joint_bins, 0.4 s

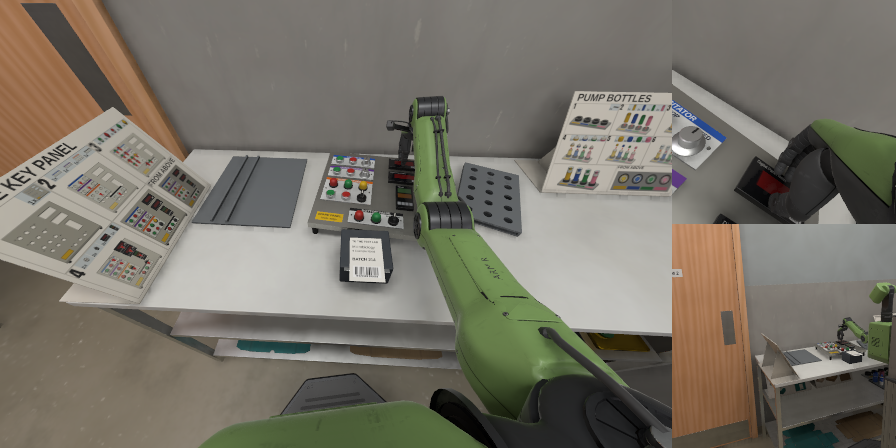R joints 63 12 52 -79 6, 750 -299 87, 0 -3 -100, 96 -26 1, 22, tips 15 28 124, 24 65 125, 6 65 125, -10 40 66. Torso joints 625. Base. Camera 127 -8 516, 64 -7 -76, -10 -99 0

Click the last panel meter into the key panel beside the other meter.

126 128 126 132 129 60 128 128 128 128 128 128 128 128 128 128 128 128 128 128 128 128
